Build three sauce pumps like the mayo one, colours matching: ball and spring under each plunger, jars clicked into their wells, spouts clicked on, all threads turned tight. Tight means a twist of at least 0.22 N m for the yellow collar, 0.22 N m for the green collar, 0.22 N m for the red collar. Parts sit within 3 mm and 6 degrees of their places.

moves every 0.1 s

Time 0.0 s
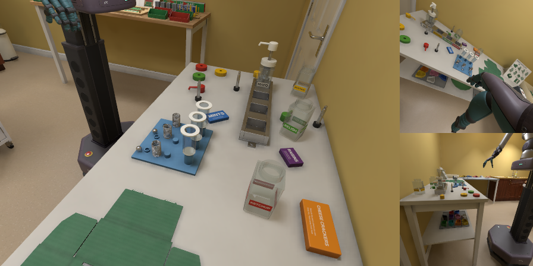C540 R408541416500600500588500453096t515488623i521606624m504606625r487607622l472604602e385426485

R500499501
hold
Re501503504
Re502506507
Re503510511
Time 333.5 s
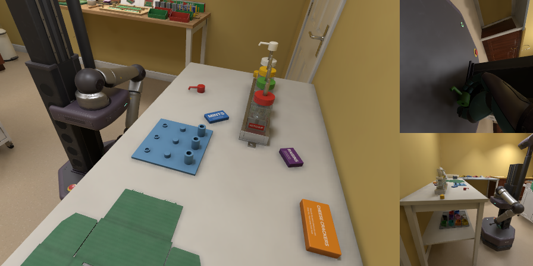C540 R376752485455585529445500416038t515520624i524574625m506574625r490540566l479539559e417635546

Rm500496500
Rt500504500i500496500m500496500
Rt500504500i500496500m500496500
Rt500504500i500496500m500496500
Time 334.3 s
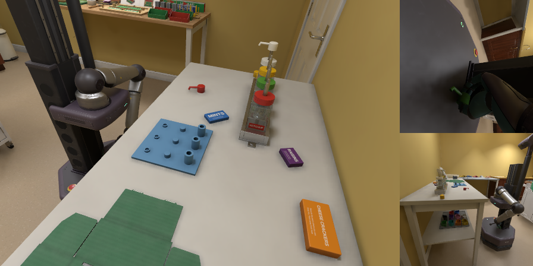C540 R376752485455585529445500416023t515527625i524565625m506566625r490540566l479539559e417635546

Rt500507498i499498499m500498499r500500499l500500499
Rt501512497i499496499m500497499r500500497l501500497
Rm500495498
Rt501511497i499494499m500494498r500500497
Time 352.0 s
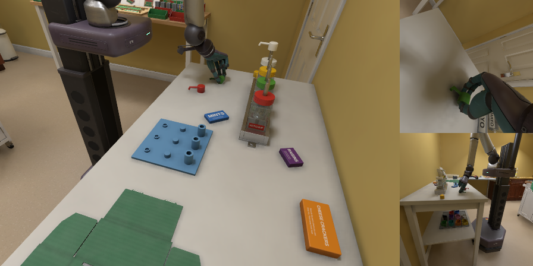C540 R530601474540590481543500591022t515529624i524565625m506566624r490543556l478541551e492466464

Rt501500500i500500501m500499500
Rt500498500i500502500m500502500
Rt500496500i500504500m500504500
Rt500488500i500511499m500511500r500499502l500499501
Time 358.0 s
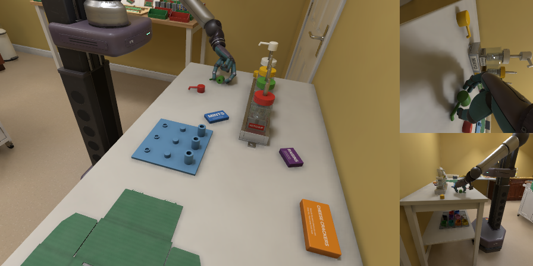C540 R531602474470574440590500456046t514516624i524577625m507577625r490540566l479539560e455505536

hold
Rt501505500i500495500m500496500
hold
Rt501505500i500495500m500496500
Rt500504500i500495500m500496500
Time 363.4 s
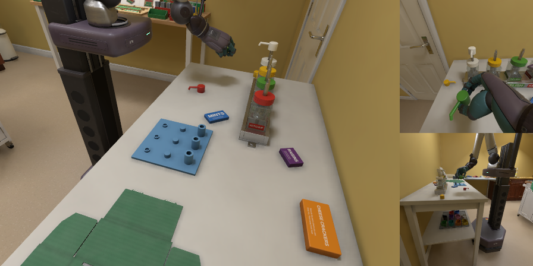C540 R531571474531573561589500455026t515526625i524567625m507567625r490542559l479540554e474450462

R497495498515500492500
R498496498513500493500
R498497499509500495500
hold
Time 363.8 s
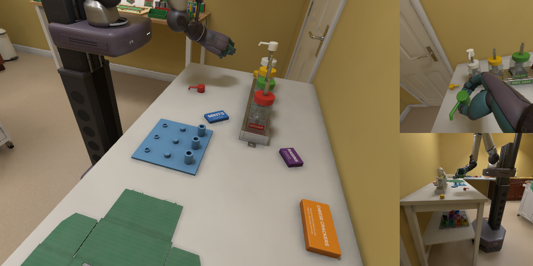C540 R531570474535561571589500455026t515526625i524567625m507567625r490542559l479540554e480454456

hold
R499499499
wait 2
R499507498
R500515496499500499500e519516502
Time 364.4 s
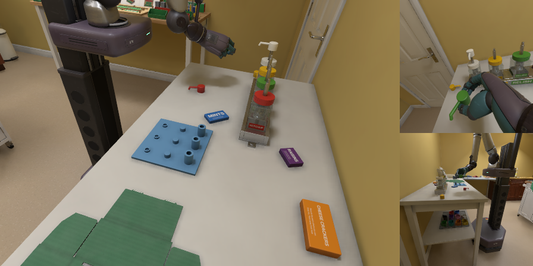C540 R531570473536560571589500455026t515526625i524567625m507568625r490542559l479540554e481455456

R500524496
R499530498
R498534499
R498536499
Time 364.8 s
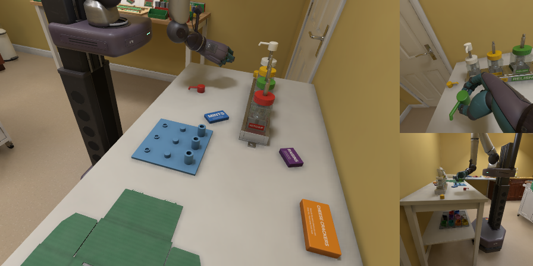C540 R531577473536561571589499455026t515526625i524567625m507568625r490542559l479540554e491464456

R498536499t500507498m500498500
R499536499
R499536500e527541499
R499536499e524541500
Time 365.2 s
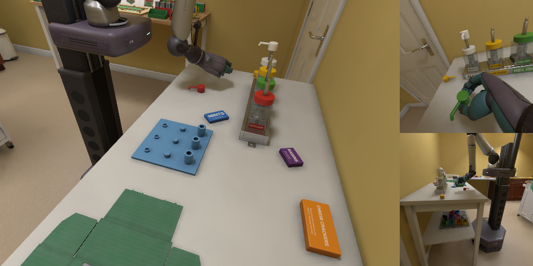C540 R531591473536561571589499455026t515526624i524567625m507568625r490542559l479540554e500477455

R498533499e520538500
R498529499e516533499
R499521500
R499515500
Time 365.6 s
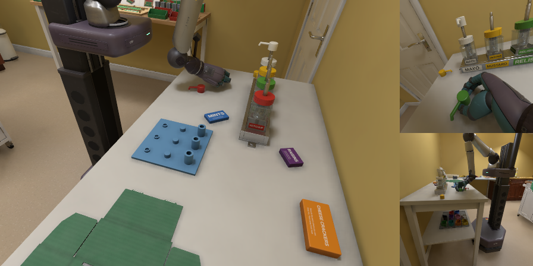C540 R531600473536561571589499455026t515526624i524567625m507568625r490542559l479540554e506488455

R499508500
hold
hold
hold
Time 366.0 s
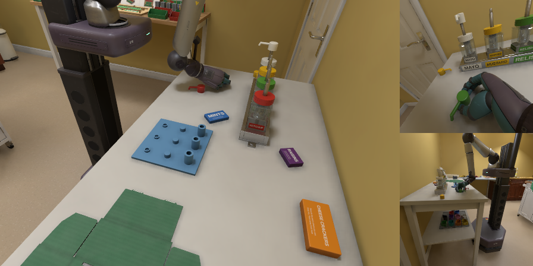C540 R531602473537560571589498455026t515526624i524567625m507568625r490542559l479540554e507490455

Rt501503500i499498500m499499500
Rt500501500i500500501m499500500
Rt500498500i500502500m500502500
Rt500496499i500504499m500505500
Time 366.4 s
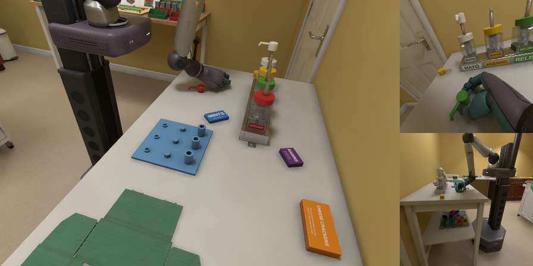C540 R531603473537560571589498455029t515524625i524568626m507568624r490542559l479540554e507490455

Rt500490499i500512499m500512500r500499502l500500501
Rt500488500i500512500m499516501r500498503l500499504
Rt500492500m499516501r500498504l500499505
Rm498513501r500498503l500499506
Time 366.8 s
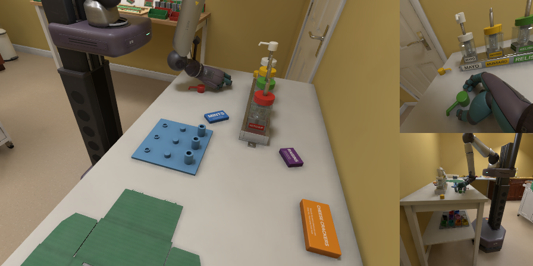C540 R531603473536561571589498455053t514513624i524580626m507581624r490540563l479539558e507490455

Rr500500502
Rt501500500m498506501r500500502l501500503
R499501499m498504502l501500502
Rr500500502
Rm498502502
hold
Rm498502501
Rm498501501l500500499
R498502499
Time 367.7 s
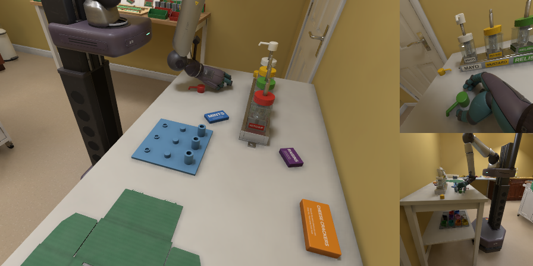C540 R531602472537561571589498455054t515513624i524580626m507583625r490540566l479539561e507490455

R495501493
R491500487m498500501l500500499
R488494480m497500501
R486487478m497499500
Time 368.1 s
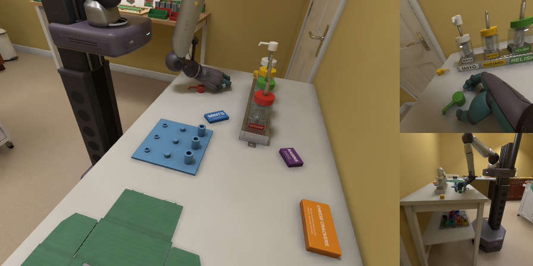C540 R530602470537561571589498455054t515513624i524580626m506584626r490540566l479539560e507490453

R487478479499500502500m498498500
R489474483496500503500m501497499e484467501
R492476489492500505500m502497499e481461513
R495482495488500507500e479461523
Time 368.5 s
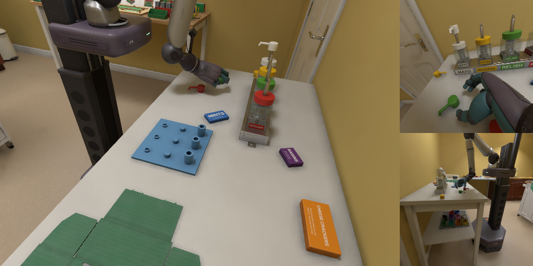C540 R526595463534566567589499455053t515513624i524580626m505581625r490540566l479539560e503481452

R498487499486500508500e477462528
R500489500485500508500e476464531
R500490501484500509500
R500491501484500509500
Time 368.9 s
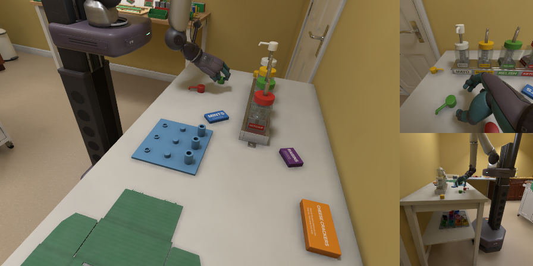C540 R526592463529577557590499456052t515513624i524580626m506580625r490540566l479539560e495470461

R500491502484500509500
R500491502484500509500
R500491502484500509500
R500492502484500509500
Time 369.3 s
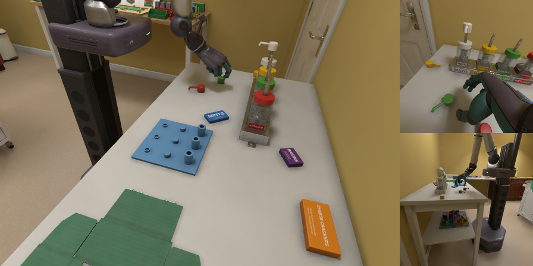C540 R526590463520590539590500456052t515513624i524580626m506580625r490540566l479539560e485461470

R500492502484500509500
R500492502484500509500
R500492502484500509500
R500492502484500508500
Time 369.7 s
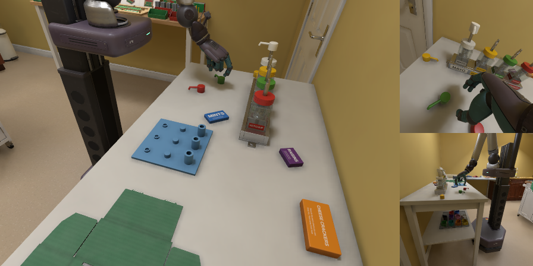C540 R526588463511597522590500456052t515513624i524580626m506580625r490540566l479539560e476456480

R500492503484500508500
R500492503485500508500
R501493503486500508500
R500494502489500506500
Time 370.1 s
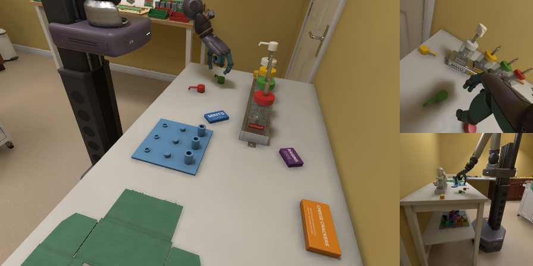C540 R526586463502600505590500456052t515513624i524580626m506580625r490540566l479539560e467456493

R500496501492500504500
hold
hold
hold
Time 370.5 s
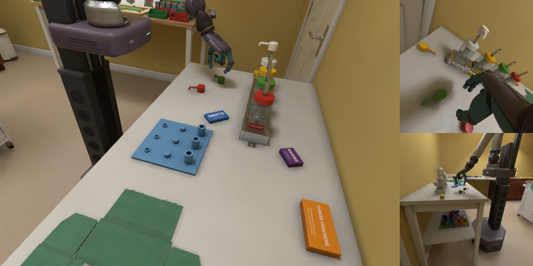C540 R526585463500600500590500456052t515513624i524580626m506580625r490540566l479539560e464458499

R499499499
hold
R499495500500499500500t500504500i499498500m500498500l500500499
R500489501500497500500t501518498i499491499m500492498r500501498l500500498
R503488506500489500500t500506500i499497500m500497500r500501500l500500499
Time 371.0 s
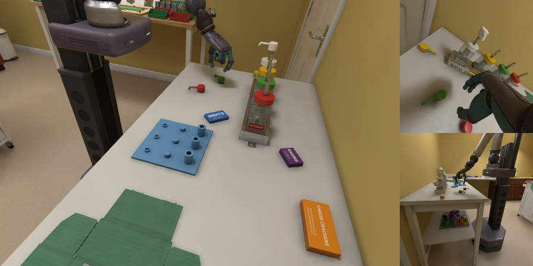C540 R526584464500600500590500457044t515518624i523577625m506578625r490540566l479539559e463457499

R507494514501476500500t501520496i499489498m500490498r500500498l500501498
R512503521501464500500t499494501i501501500m500501501r500500501l500500501
R515511526501456500500e531494445
R514516525501459499500i501505501e534504456
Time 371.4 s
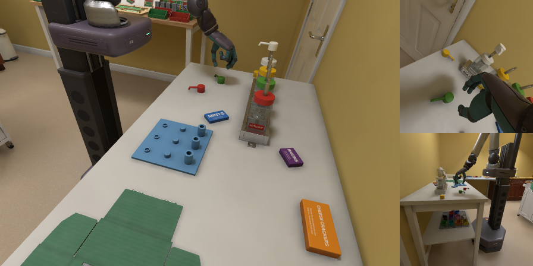C540 R530585470499600500600501494039t515521624i524574625m506575625r490540566l479539559e468453486

R509522518501470499500e532512474
R504522511501483499500e527516489
R500519505e520515499
R499512502e513510502
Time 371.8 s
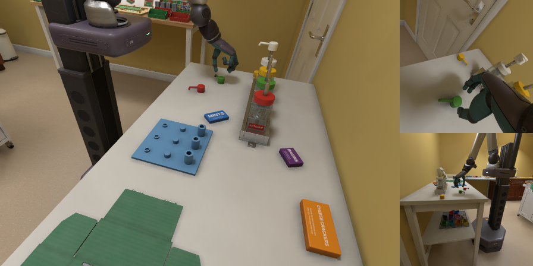C540 R532591474500600500599500515042t515518624i524576625m506576625r490540566l479539560e477457480

Re507506502
R499502499
hold
R499500499
hold
R499501499
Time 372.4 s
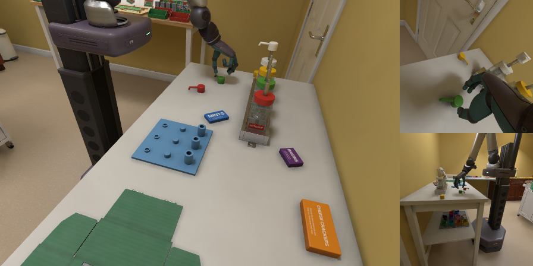C540 R532592474500600500599500515042t515518624i524576625m506576625r490540566l479539560e479458481

R498506500
R498512500
R498519500
R498523500
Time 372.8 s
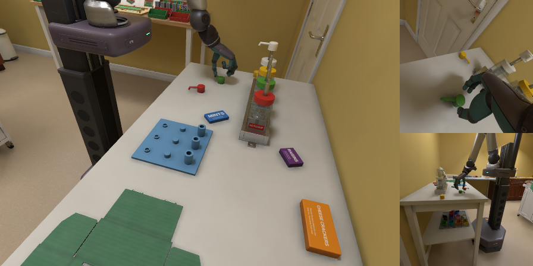C540 R532595474500600500599500515042t515518624i524576625m506576625r490540566l479539560e481461482

R498521500
R498515500
R499508499
hold
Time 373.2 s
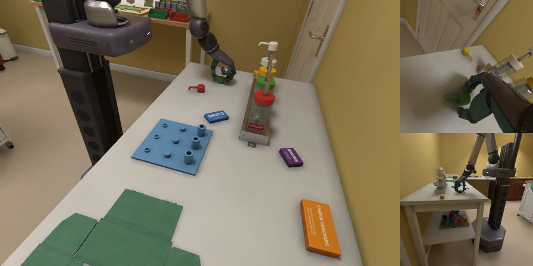C540 R532601475500600500599500515042t515518624i524576625m506576625r490540566l479539560e486466485

hold
hold
hold
Rt500506500i500495500m500495500
hold
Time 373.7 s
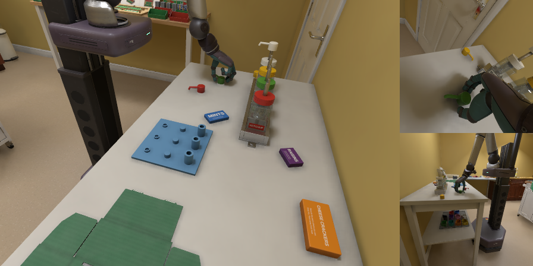C540 R532602474500600500599500515041t515519624i524575625m506575625r490540566l479539560e486467485

Ri500495500m500495500
Rt500504500i500495500m500495500
Rt500504500i500495500m500495500
Ri500495500m500495500
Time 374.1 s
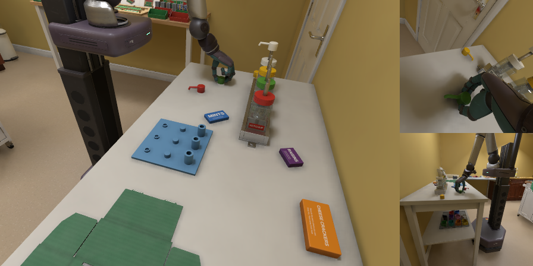C540 R532602474500600500599500515027t515525624i524568626m506568625r490540566l479539560e486467485

Rt500499500i500499500m501500500
Rt501505499i499498499m500499499r500500499l500500499
Rt501510498i499497499m500497499r500500497l501500498
Rt501513497i499495499m500495498l501500497
